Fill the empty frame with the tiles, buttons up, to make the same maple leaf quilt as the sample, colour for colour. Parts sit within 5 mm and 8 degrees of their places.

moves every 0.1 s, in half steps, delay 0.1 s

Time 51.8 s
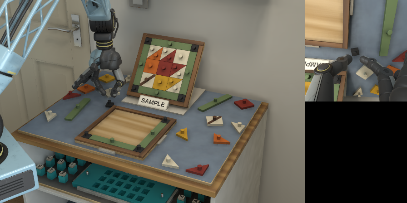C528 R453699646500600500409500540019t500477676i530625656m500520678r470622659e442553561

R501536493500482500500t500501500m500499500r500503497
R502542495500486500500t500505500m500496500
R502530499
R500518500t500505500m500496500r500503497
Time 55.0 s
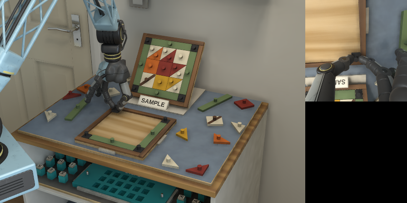C528 R461704629500600500417500556010t500483676i530608669m500516678r470608669e442549554

R500504500
hold
hold
hold
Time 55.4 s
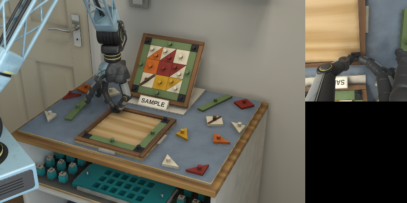C528 R461704629500600500417500556010t500483676i530608669m500516678r470608669e443549554

R499502498t500502499m500495498
Rt500501500m500498500
Rt500499500m500501500
hold
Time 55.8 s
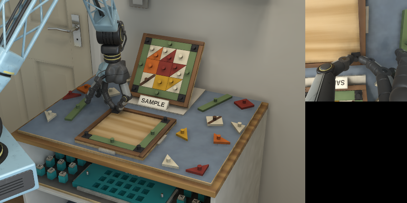C528 R461705629500600500417500555011t500482676i530608669m500516678r470608669e443549554

Rt500499500m500502500
R500498500t500499500m500502500
R500486500t500497500m500504500
R501472502t500496500m500504500
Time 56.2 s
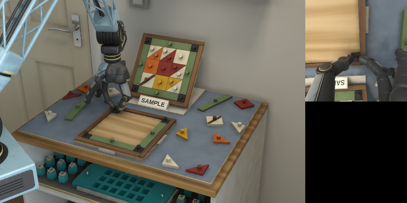C528 R461704629500600500417500555014t500481676i530608669m500518678r470608669e442549553

R496466502i500507496m500502500r500507495
R492468502i500511492r500512492
R476480505500498500500i500512491r500513490
R458490510i500509492r500510492
